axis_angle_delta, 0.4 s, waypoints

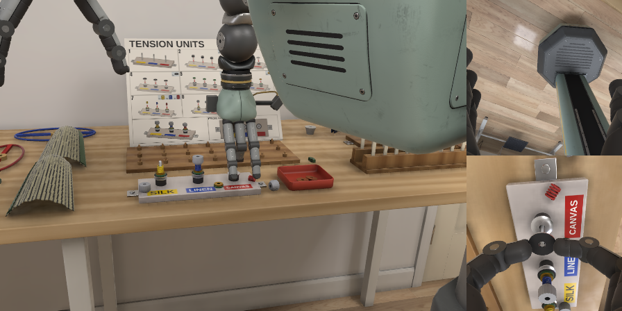R 466 -101 61, -1 1 -100, -92 39 1, 19, tips 0 -20 129, 23 86 142, 0 16 130, -23 92 138. L 360 245 283, 0 0 -100, 0 -100 0, 126, tips 0 76 145, 23 -74 147, 0 -74 147, -23 -74 147. Base. Camera -178 380 356, 76 -56 -34, -59 -81 2

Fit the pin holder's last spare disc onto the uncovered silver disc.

right position: 0.1 0.0 -1.7; rotation: 0.61 -0.70 -0.36 0.1; gripper: 0.4; thumb: 0.0 0.2 -0.1; index: 0.0 0.0 0.0; middle: 0.0 -0.3 -0.2; ring: 0.0 0.1 0.0
left position: 0.0 0.0 0.0
base: 0.0 0.0 0.0
